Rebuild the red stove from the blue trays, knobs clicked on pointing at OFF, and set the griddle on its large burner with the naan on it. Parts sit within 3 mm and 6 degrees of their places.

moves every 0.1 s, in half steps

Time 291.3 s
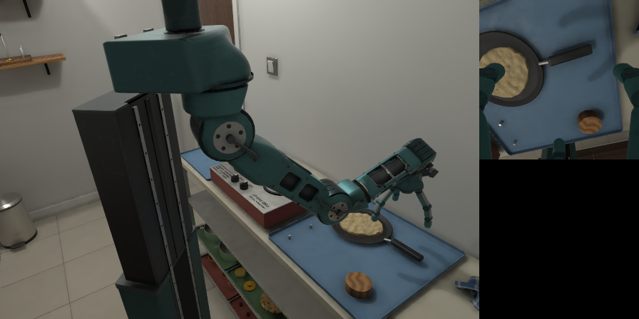C527 R605654448499600500472500404146t500418653i570541653m430541653e539614411

B512501517
R498498496 B505501508
hold
hold
hold
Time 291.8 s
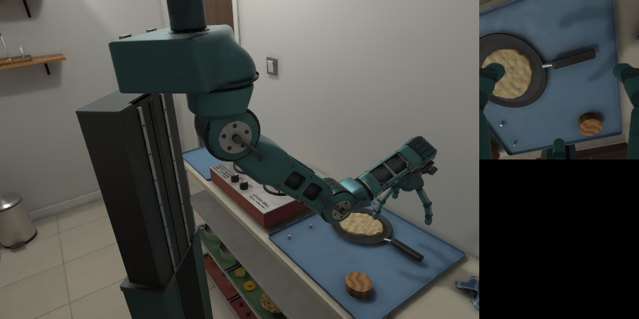C527 R606653450500600500474500403146t500418653i570541653m430541653e542614412

hold
hold
hold
hold
hold
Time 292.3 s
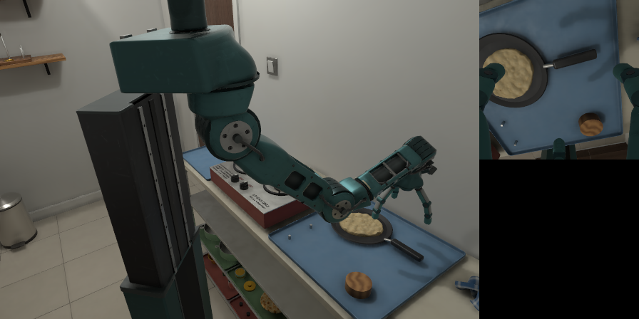C527 R606653450500600500474500403146t500418653i570541653m430541653e542614412

R504510498500504500500
R507526496500508500500
R513548491499514498500
R519566488499520498500
R522574487497524499500
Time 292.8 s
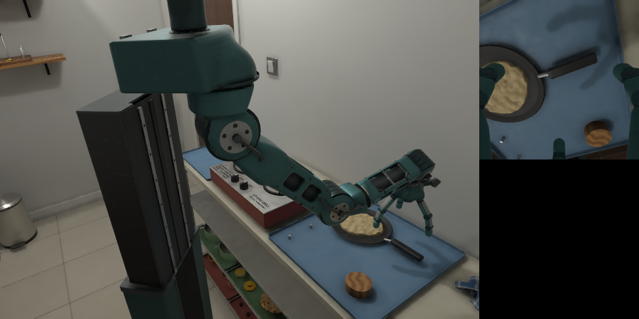C527 R609665449500600499463499407146t500418653i570541653m430541653e541615412

R522572487497524499500
R518554491499518498500
R511536495499512498500
R505516497
hold
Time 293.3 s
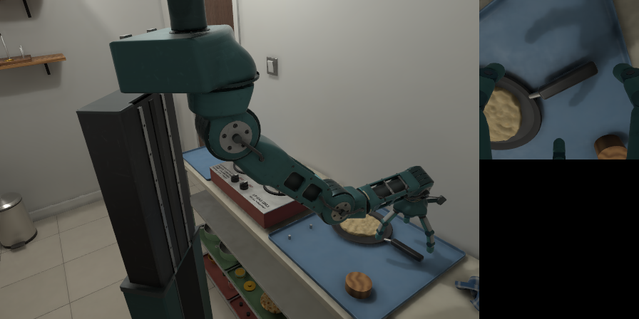C527 R613675447500600498452498412146t500418653i570541653m430541653e542615411

R500498500501500497500
hold
hold
R500500500
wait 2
R501500502
hold
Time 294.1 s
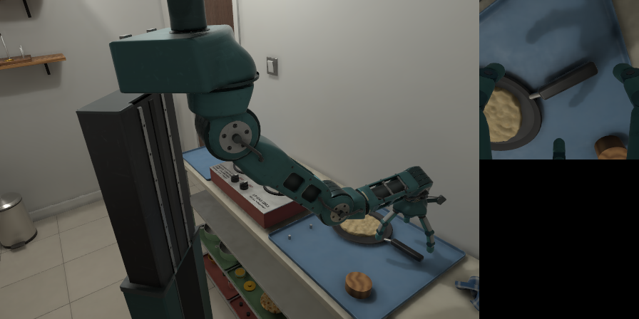C527 R613675447501600498452499412146t500418653i570541653m430541653e541615411

hold
hold
R500506500
R499516498501500502500
R497528499
R497536499503502501500
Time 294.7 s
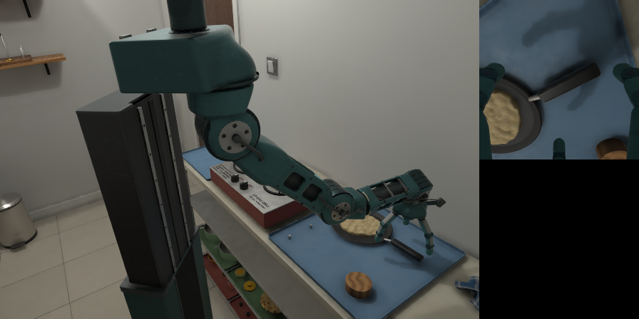C527 R612678447500600499452499412146t500418653i570541653m430541653e542614411

R497538499
R499534498
R500526500
R500518500t500503500i498499500m502499500
Rt500505500i496498500m504498500
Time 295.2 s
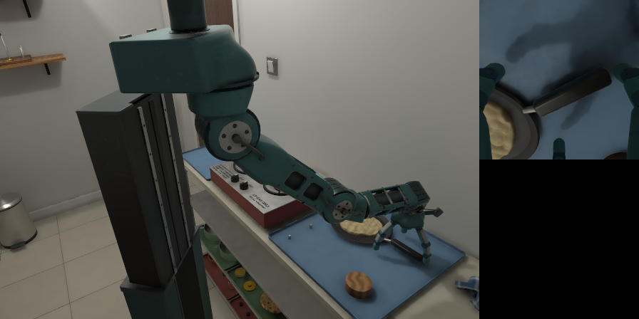C527 R612686447500600499451499413145t500419653i570540653m430540653e542614411

R500504500m504498500
Rt500503500i497498500m504498500
R500502500i497498500m504498500
R500502500499500498500t500502500i501500500m503498500
Rt500502500m503498500
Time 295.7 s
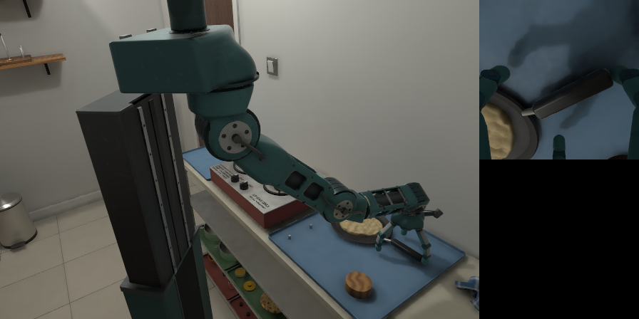C527 R612687447500600499451500413133t500425653i566538653m437536653e542614412

R499502503497500499500t500503500m503498500
Rt500503500m503498500
R500500500t500503500m503498500
R501500497t500502499m503498500
R501500497497500499500t500502499m503498500
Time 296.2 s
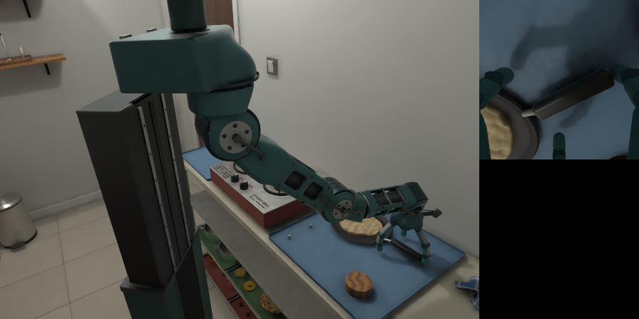C527 R612688447501600498451499413128t500429653i568539653m441534653e542613412

Rt500502500m504498500
R500500500t500502500m504498500
R500502500499500498500t500502500m504498500
Rt500502500m504498500
R501500497t500502500m504498500
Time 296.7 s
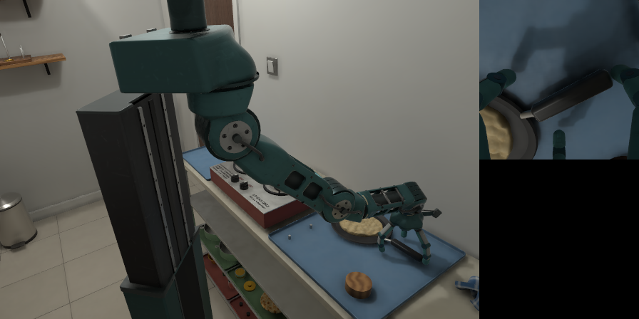C527 R612688447502600496451498413121t500433653i568539653m447531653e542614412

R501500497497500499500t500502500m504498500
R500500500t500502500m504498500
Rt500502500m504498500
R500500500497500499500t500502500m504498500
Rt500502500m504498500
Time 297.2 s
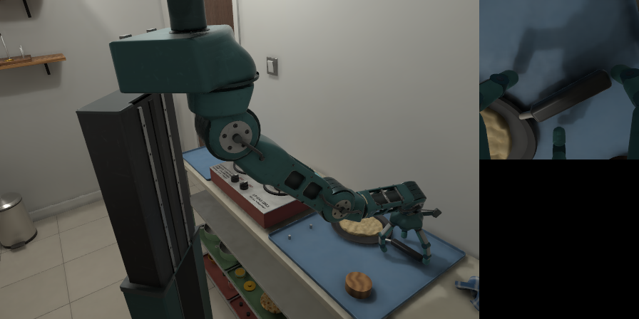C527 R612688446503600495451497413115t500436652i568539653m452528653e542614413

Rt500502500m504498500
R498500501499500498500t500502500m504498500
Rt500502500m504498500
R498502501497500499500t500502500m504498500
Rt500502500m504497500
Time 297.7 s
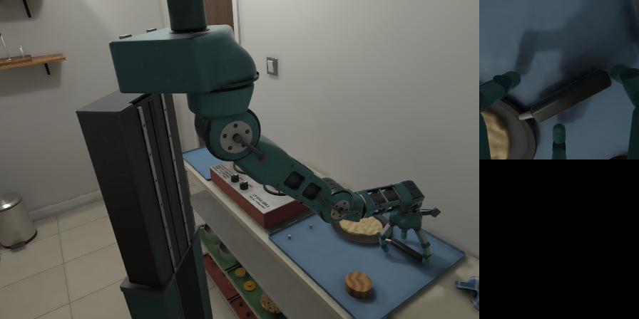C527 R612688447504600493451496413109t500438652i568539653m458524653e541614413

R500500500497500499500t500502500m504497500
Rt500502500m504497500
Rt500502500m505497500
R500500500499500498500t500502500m505497500
R500502500t500502500m505497500
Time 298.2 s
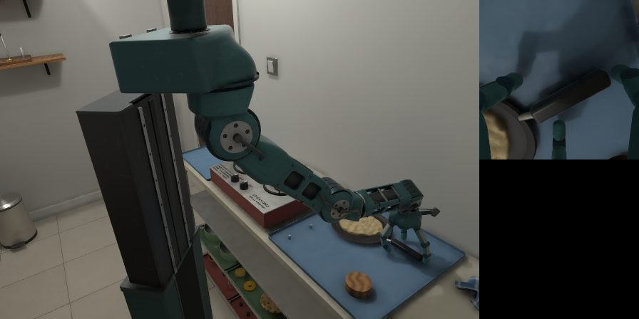C527 R612688447505600492451495413102t500441652i568539653m464521653e541614413

R500502500497500499500t500502500m505497500
R500500500t500502500m505497500
R500498500497500499500t500502500m505497500
R498500501496500497500t500502500m505497500
R498498501493500495500t500502500m505497500
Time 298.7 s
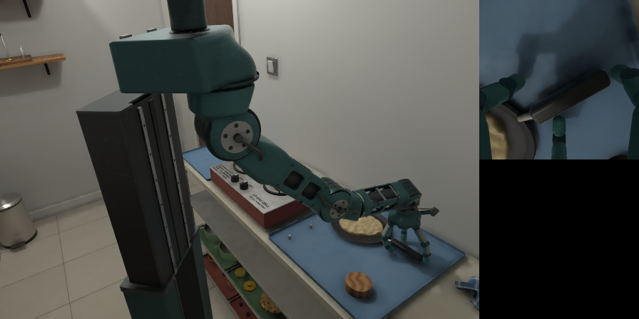C527 R612688446506599489451494413095t500444652i568539653m471516653e540615414

R498498501491500496500t500504500m505497500
R499498503491500496500t500505500m505497500
R501498502493500495500t500505500m505497500
R501498502493500495500t500505500m505497500
R498498501491500496500t500505500m505497500
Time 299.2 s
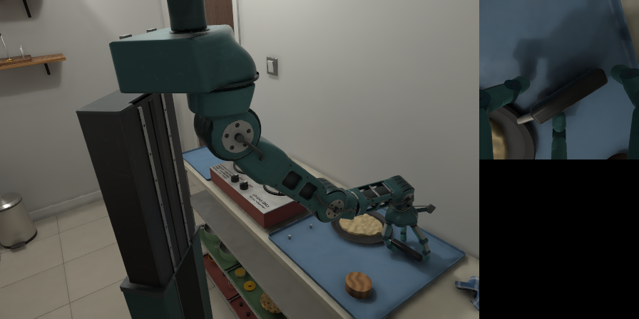C527 R612688447510598482450490414085t500451652i568539653m479512653e538616416

R498500501491498496500t500505500m505497500
R498500501491500496500t500505500m505497500
R499498503493500495500t500505500m505497500
R497498504t500505500m501500499
R498500505t500505500
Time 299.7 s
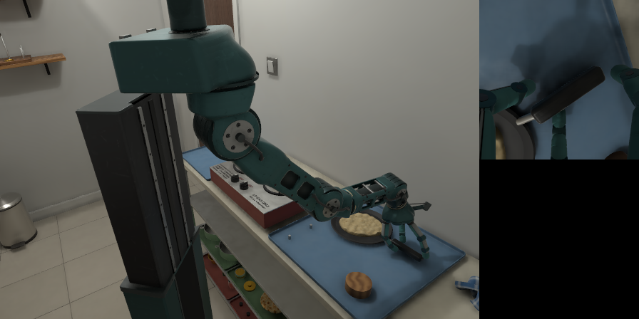C527 R612687447514596476450486414076t500459652i568539653m483510654e537617417

R498500505t500505500
R498500505t500505500
R496500506t500505500
R496500509t500505500
R496500506t500505500
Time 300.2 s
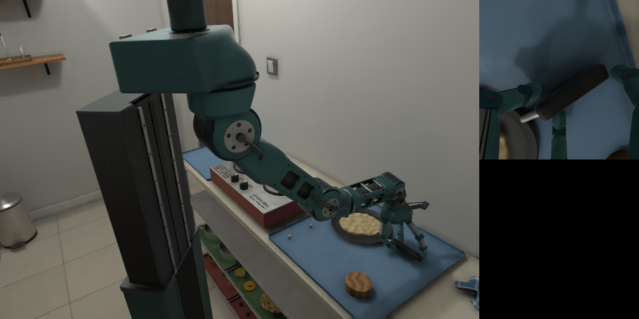C527 R611687449514596476450486414071t500467652i568539653m482510653e536617418

R496500506t500505500
R496500506t500505500
R496502506t500505500
Rt500505500
R501500502501500502500t500505500
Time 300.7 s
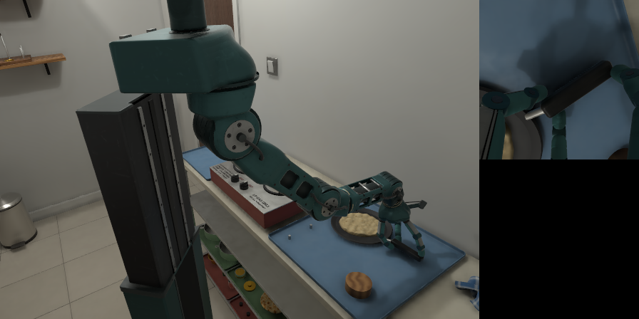C527 R610688450514596476450486414066t500475652i568539653m482510653e536617419

R500500500t500505500
R500500500503500501500t500501500i498499501m503499499
R499502498503500501500t500501499i497498501m504498498
hold
hold
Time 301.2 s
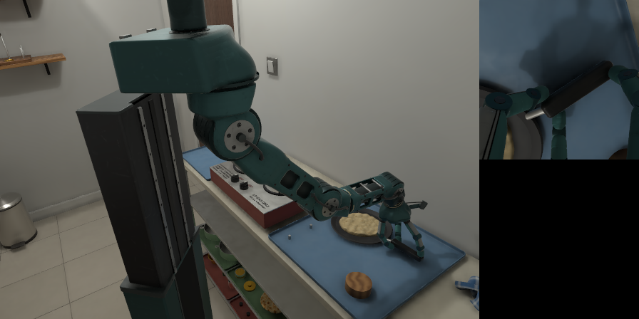C527 R610688450513597478450487414063t500476652i565538653m483510652e536617418

Rm503499499
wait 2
Rt500507497i490494502m510495496
R500498500497500499500t500516493i477487503m520489489
R500498500495500498500t500524487i464479500m529483479
R501496502494500496500t500525487i468482500m530483479
R499494503496500496500t500527486i477487498m531482477
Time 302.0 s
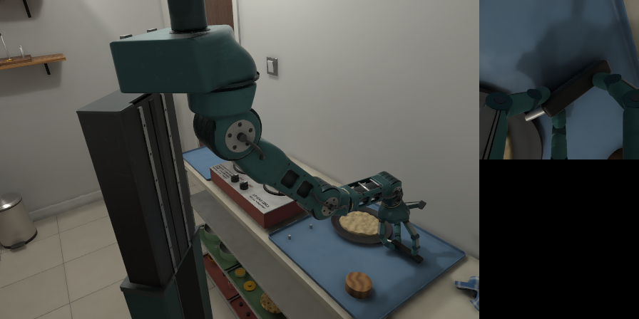C527 R610688450515595473450484415045t500478652i546526656m485509652e536617420

R499492503496500496500t500527486i489493499m532480476
R498492501i491495499m532479475
R501492502500500500500t499527486m530479476
Rt499526486m529478477
R500496500503500501500t499526486m528477477
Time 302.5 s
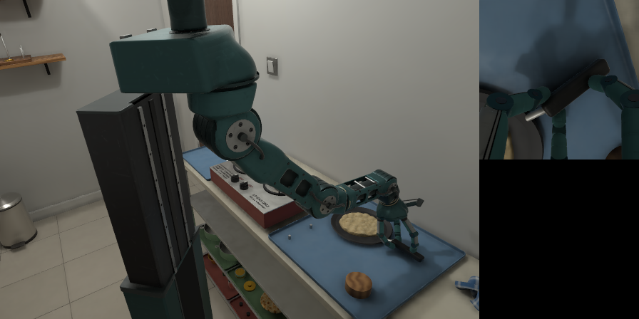C527 R610687450518594469450482415043t500478652i544525655m485509652e535617421

R500496500t499526486m528476476
Rt498527486m528475475
Rt498527485i492495499m528474475
Rt498526486i493496500m527474476
Rt498526486i494497500m526474476
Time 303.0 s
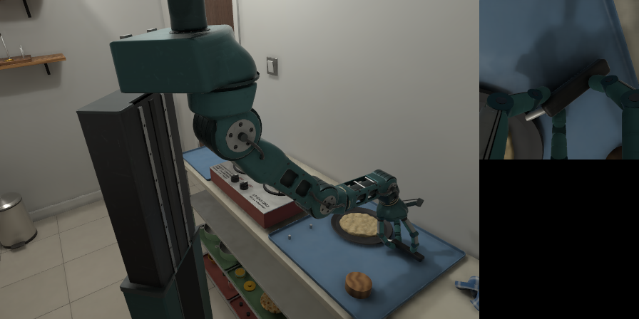C527 R610687450518593469450482416043t500478652i544525655m485509652e535617421

R500488500503500501500t498526486i495497500m526473476
R498474501501500502500t498526486i496498500m526473476
R498450501501500502500t498526486i497498501m526472476
R498424501t498527485i498499500m525472476
R498400501504498503500t498526485i499499500m524472476
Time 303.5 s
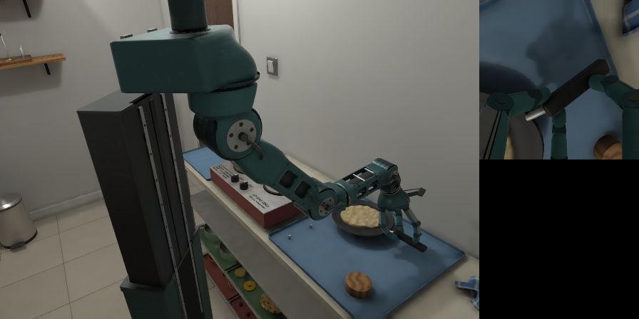C527 R610675450519593468450481416043t500478652i544526655m485509652e534618421

R497390499t498526486m524471476
R499388498505498502500t498526486m524472477
R500396500506498504500t498526486m525471476
R500420500t498526486m525471476
R500446500504498503500t498526486m525471476
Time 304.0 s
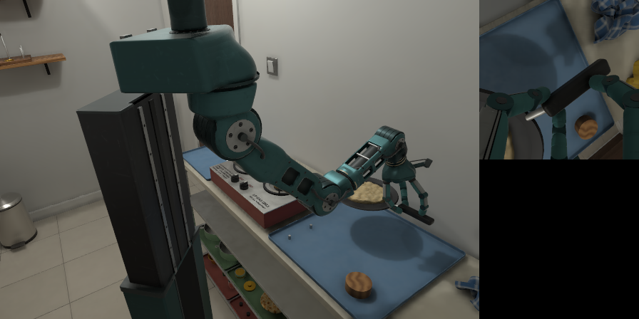C527 R610651450518594470452482414044t500478652i545526654m485509652e536615421

R499474498t498525487m524471476
Rt498526486m524471476
Rt498526486m525471475
Rt498526486m525471476
Rt498526486m525471476 B499500501
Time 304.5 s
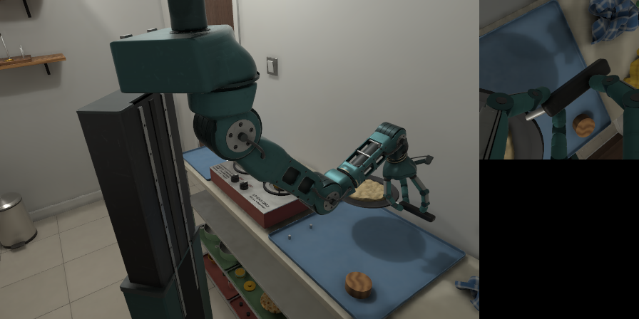C527 R610649450519594470452482414044t500478652i545526654m485509652e537615422

Rt498526486m524471476 B493500508
R498496501504500503500t498526486m525471476 B482500523
R495494503t498525487m525471476 B470499545
R487492506t498525487m525471476 B459497567
Rt498525487m525471476 B451495579
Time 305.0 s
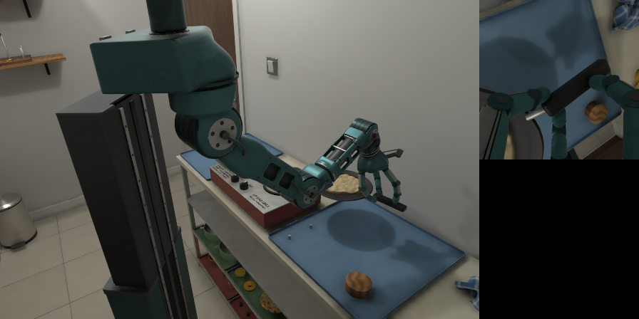C527 R591650468521594472462482409044t500478652i545526654m485509652e524614430

R488492508t498526486m525471475 B445494583
Rt498526486m525471475 B444494582
R498494496505500502500t498526486m525471476 B447494576
R503496492t498526486m525471476 B453495567
Rt498526486m525471476 B461495554
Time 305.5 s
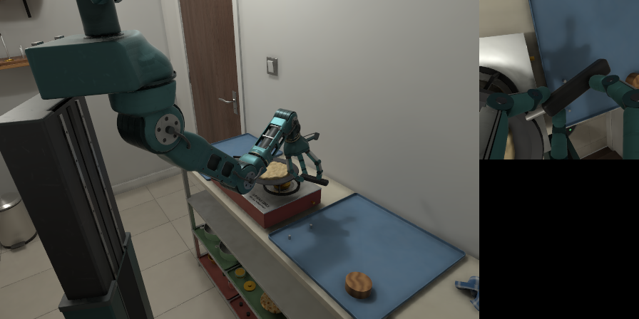C527 R540649503528594479486483402044t500478652i545526654m485509652e486614449

Rt498526486m524471476 B472496537
R506500499t498526486m524471476 B485497518
R510500497t498526486m524471476 B499497507
R513500494t498526486m524471476 B513497515
R510500497t498526486m524471476 B526498535
